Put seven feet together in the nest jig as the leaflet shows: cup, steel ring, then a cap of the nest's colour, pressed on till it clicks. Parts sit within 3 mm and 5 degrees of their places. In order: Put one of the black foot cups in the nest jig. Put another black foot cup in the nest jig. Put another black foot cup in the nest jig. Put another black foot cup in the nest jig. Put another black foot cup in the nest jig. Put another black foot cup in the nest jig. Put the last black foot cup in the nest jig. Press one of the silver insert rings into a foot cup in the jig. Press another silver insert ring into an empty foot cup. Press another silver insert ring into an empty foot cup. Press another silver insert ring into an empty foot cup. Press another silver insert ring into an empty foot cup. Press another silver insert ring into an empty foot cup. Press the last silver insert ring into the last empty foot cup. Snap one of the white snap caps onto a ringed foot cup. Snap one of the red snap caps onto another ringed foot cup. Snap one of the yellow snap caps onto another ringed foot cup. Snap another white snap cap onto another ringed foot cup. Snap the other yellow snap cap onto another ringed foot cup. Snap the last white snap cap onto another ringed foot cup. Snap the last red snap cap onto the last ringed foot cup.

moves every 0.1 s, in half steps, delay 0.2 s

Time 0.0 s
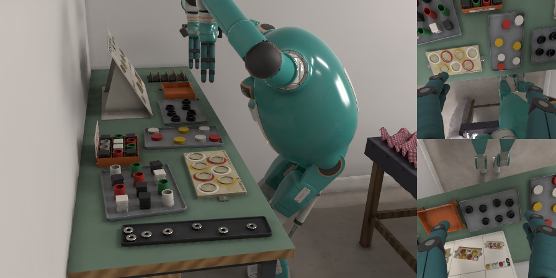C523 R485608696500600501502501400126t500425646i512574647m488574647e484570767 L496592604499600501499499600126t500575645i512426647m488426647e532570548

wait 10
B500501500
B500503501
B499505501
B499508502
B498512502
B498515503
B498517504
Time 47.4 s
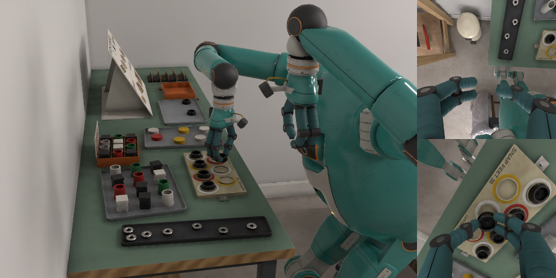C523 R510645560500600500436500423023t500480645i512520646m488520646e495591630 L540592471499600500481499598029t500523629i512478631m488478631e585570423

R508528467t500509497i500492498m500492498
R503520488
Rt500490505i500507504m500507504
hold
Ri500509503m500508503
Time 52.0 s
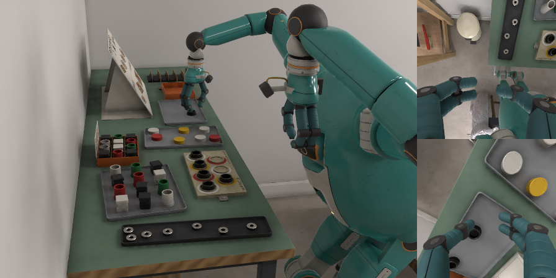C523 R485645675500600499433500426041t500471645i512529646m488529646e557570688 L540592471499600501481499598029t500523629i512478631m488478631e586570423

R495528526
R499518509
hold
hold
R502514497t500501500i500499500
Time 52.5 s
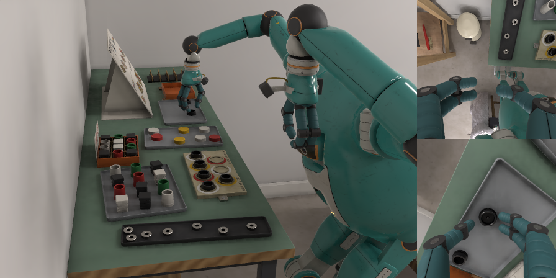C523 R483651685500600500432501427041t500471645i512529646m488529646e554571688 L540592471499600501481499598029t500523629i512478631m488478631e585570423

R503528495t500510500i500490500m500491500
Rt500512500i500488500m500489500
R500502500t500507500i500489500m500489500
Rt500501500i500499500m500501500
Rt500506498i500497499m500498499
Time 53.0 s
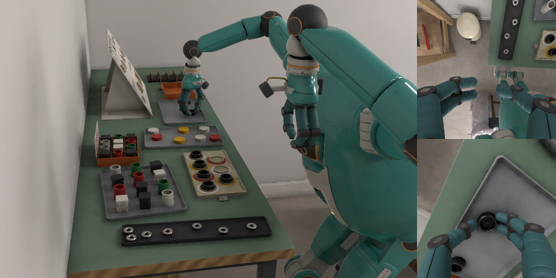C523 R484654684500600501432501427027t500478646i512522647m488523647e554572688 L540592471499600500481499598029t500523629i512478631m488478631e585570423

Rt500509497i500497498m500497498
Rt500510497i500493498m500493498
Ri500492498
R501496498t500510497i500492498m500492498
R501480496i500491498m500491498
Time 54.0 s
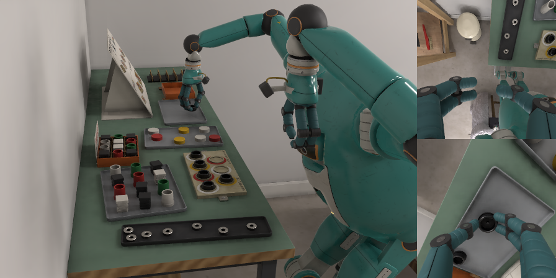C523 R485647678500600501432501427025t500479645i512520647m488522647e557570689 L540592472499600500481499598029t500523629i512478631m488478631e585570423

R522496387
R522498387
R524500389
R524500389
R522500387
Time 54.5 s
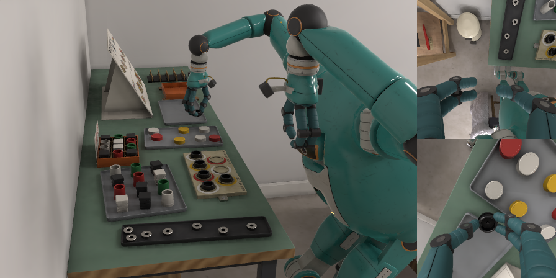C523 R491644649500600501432501427024t500480645i512520646m488522647e552572688 L540592471499600500481499598029t500523629i512478631m488478631e585570423

R522500387
R523500390
R524500389498500499500e416532463
R524500389
R524500389
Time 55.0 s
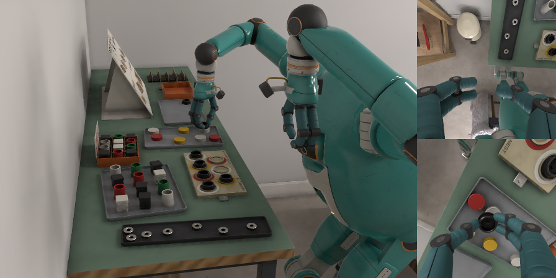C523 R497644619500600501432500427024t500480645i512520646m488522647e532581682 L540592471499600500481499598029t500523629i512478631m488478631e585570423

R524502389
R524500389
R524502389e417520401
R524504389e426516395
R524508393e438516391
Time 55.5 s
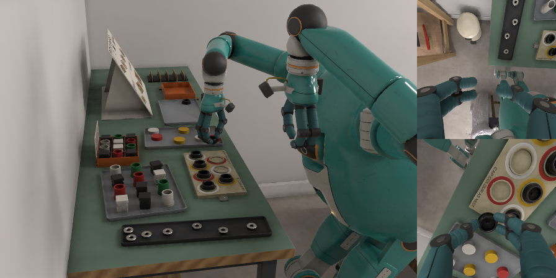C523 R503644589500600500432500427024t500480645i512520646m488522647e508589660 L540592472499600500481500598029t500523629i512478631m488478631e585570423

R521516404e453518398
R516526433
R508530462498500499500
R503520485
hold
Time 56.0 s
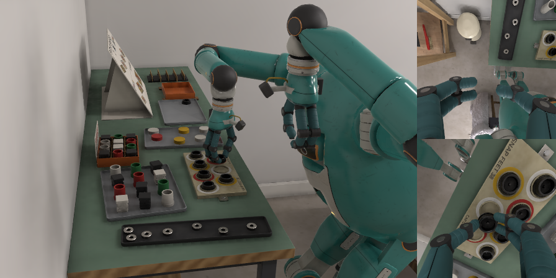C523 R508648566500600501432500427024t500480645i512520646m488522647e497594638 L540592471499600500481499598029t500523629i512478631m488478631e585570423

hold
hold
R502500501t500513495i500490497
Rt500512496m500489496
R504502501i500491497
Rt500511496m500490497
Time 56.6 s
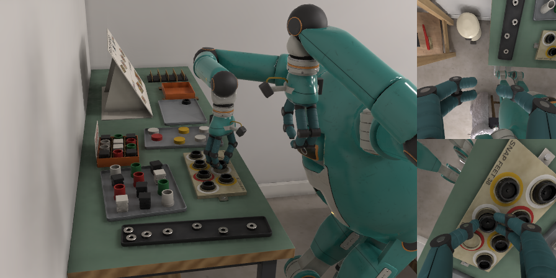C523 R509650565500600500432500427024t500480645i512520646m488522647e497594638 L540592471499600501481499598029t500523629i512478631m488478631e585570423

R502506501i500492497
R500508500
R500508500m500491497
R500504500
R500502500
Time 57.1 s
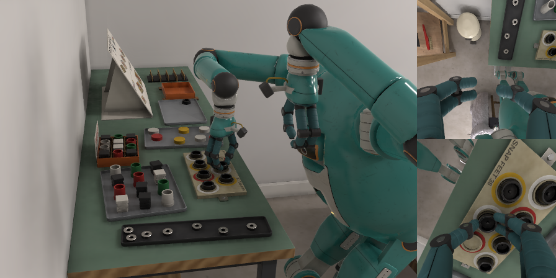C523 R509651565500600500432500427024t500479645i512520646m488522646e497595638 L540592471499600501481499598029t500523629i512478631m488478631e585570423

hold
hold
Rt500505499i500496499m500495499
R500502500t500499500i500499500m500499500
R500500500t500499500i500502500m500502500
R500498500t500498500i500503500m500503500
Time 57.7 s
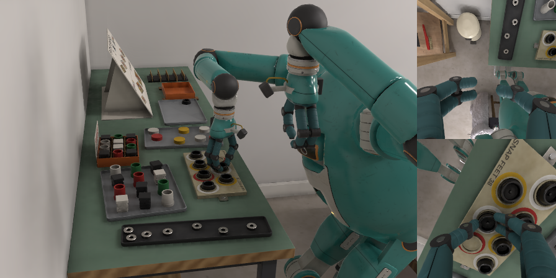C523 R509652565500600500432500427026t500478646i512521646m488522646e497595638 L540592471499600501481499598029t500523629i512478631m488478631e585570423

R500496500t500497500i500504500m500504500
R499492502t500493500i500506500m500506500
R497482508m500504500
R495474518m500502500
R490472547
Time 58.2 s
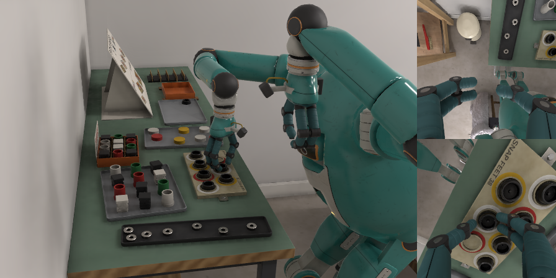C523 R509650565500600500432500427039t500472646i512527647m488528647e497594639 L540592471499600501481499598029t500523629i512478631m488478631e585570423

R484474578500502500500
R479482599501504498500
R476490607
R475496609500504500500
R478500608e585470593
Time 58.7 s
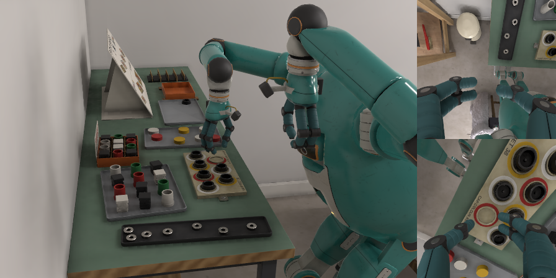C523 R505644586500600500431500428041t500470646i512528647m488529647e508589660 L540592472499600501481499598029t500523629i512478631m488478631e585570423

R478500608502502501500e588468581
R475500609502504501500e590466567
R475500609
R475500609500504500500
R475500609
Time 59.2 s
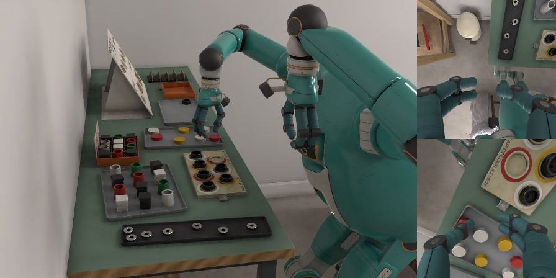C523 R499644615500600500429500430041t500470646i512528647m488529647e532581681 L540592471499600501481499598029t500523629i512478631m488478631e586570423

R475500609502502501500
R476500607502504501500
R478500608
R477500610502502501500
R477500610502502501500
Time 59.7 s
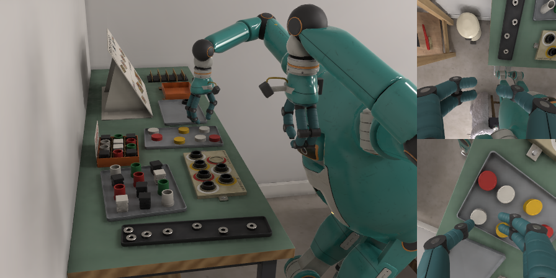C523 R492644644500600500427500432041t500470646i512528647m488529647e551572688 L540592471499600501481499598029t500523629i512478631m488478631e585570423

R476500607502504501500
R476500607502504501500
R478500608
R477500610502502501500
R478500608502504501500
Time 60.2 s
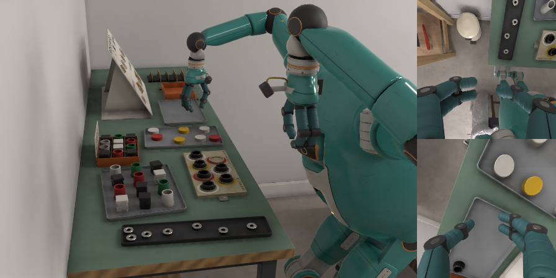C523 R486644673500600500425500434041t500470646i512528647m488529647e557569688 L540592471499600501481499598029t500523629i512478631m488478631e585570423

R476500607
R476502607501504498500
R478506605
R478512601502504501500
R481520593
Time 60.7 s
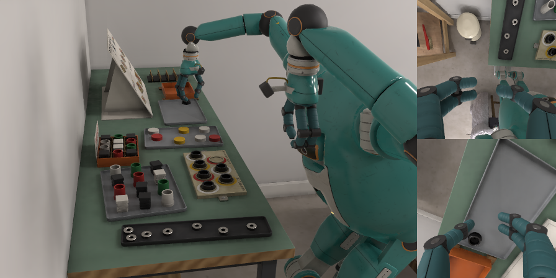C523 R480644702501600500423500436041t500470646i512528647m488529647e552573688 L540592471499600501481499598029t500523629i512478631m488478631e585570423

R485530565
R492532533
R497520512
hold
hold
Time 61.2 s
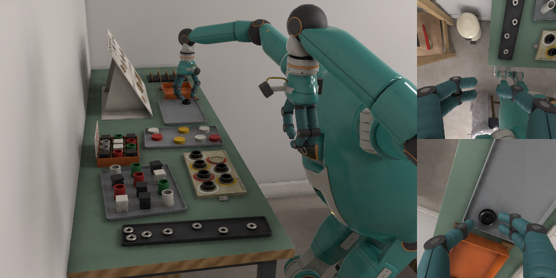C523 R477651716500600500422500437041t500470646i512528647m488529647e545579688 L540592471499600501481499598029t500523629i512478631m488478631e585570423

hold
R498518499t500505500i500496500m500496500
R498532496t500513500i500488500m500488500
Rm500488500
R500502500t500505498i500497499m500496499
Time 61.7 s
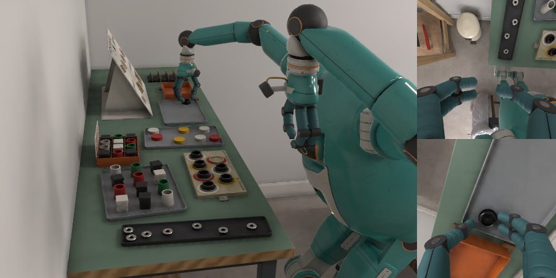C523 R477654716500600500422500437032t500475646i512524647m488524647e544580688 L540592471499600501481499598029t500523629i512478631m488478631e585570423

Rt500505497i500496498m500498498
R500500500
Rt500508498i500493498m500495499
Rm500494499
R500498500t500509498i500492498m500493499
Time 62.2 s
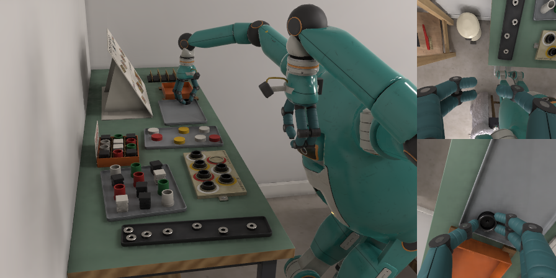C523 R477654716500600500422500437025t500479645i512521646m488521646e544580688 L540592471499600500481499598029t500523629i512478631m488478631e585570423

R500496500
R501482496t500510497i500491498m500492498
R503466488t500511497i500490498
R510458461t500512496i500489497m500491497
R515458431
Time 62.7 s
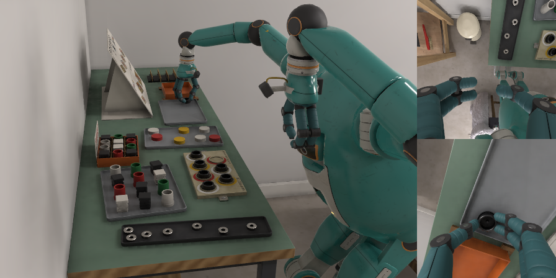C523 R477651715500600500422500437024t500479645i512521647m488520646e546579688 L540592472499600500481499598029t500523629i512478631m488478631e585570423

R520470410t500514495i500488496m500490497
R522484399e535478505
R521496396t500515494i500487495m500489496
R521498394
R522502395
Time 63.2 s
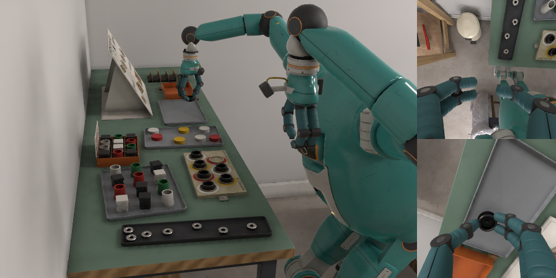C523 R482644691499600501422500437023t500480645i512521647m488520646e556571689 L540592471499600500481499598029t500523629i512478631m488478631e585570423

R522500395
R522500395
R522500395
R521500394
R521500394
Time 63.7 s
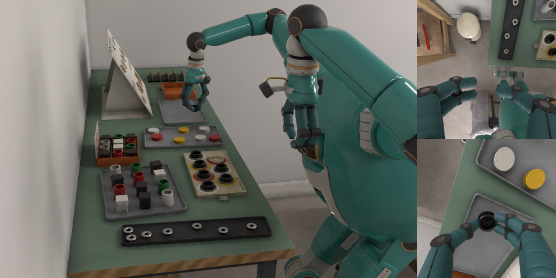C523 R488644666499600502422501437023t500480645i512521646m488520646e557570688 L540592471499600500481499598029t500523629i512478631m488478631e585570423

R522500395497500498500
R522500395
R521500394
R524500393
R524500393
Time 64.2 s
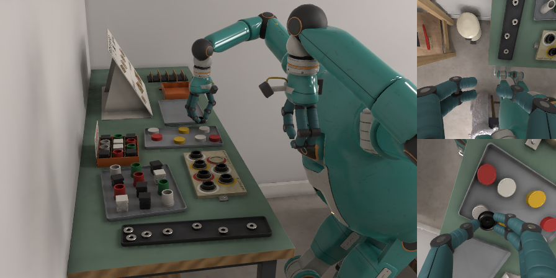C523 R494644635500600501422500437023t500480645i512520646m488520646e546575687 L540592471499600500481499598029t500523629i512478631m488478631e585570423

R522500395e420534465
R522500395e415532455
R522500395e411532443
R524502393e411532435
R522504395e413532422
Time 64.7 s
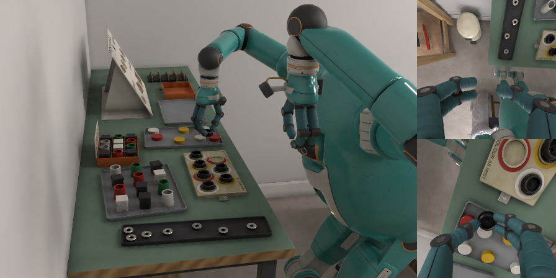C523 R500644607500600501422500437023t500480645i512520646m488520646e524584677 L540592471499600500481499598029t500523629i512478631m488478631e585570423

R522510399e420530415
R520518410e433528417
R513526437e456526439
R508528467e479520467
R503518488
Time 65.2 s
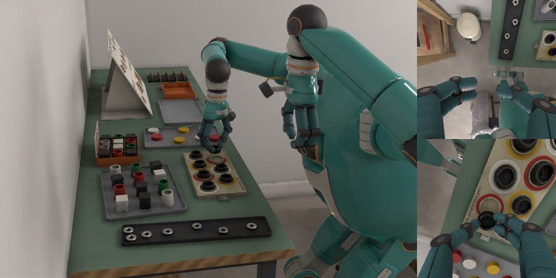C523 R505648583500600501422500437023t500480645i512520646m488520646e505592657 L540592471499600500481499598029t500523629i512478631m488478631e585570423

hold
hold
hold
R502500501
R502502501t500513495i500489497m500490497
R502508501
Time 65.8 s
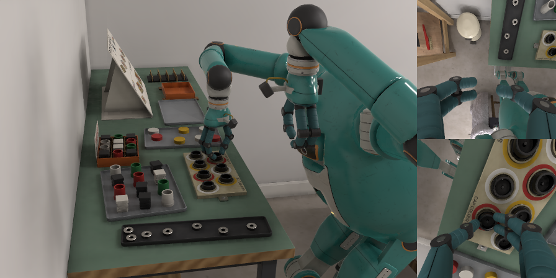C523 R506650581500600500422500437023t500480645i512520646m488520646e504593655 L540592471499600501481499598029t500523629i512478631m488478631e585570423

R500512500t500512496i500490497m500491497
R500508500501500498500
R500502500t500511496
hold
Ri500491497
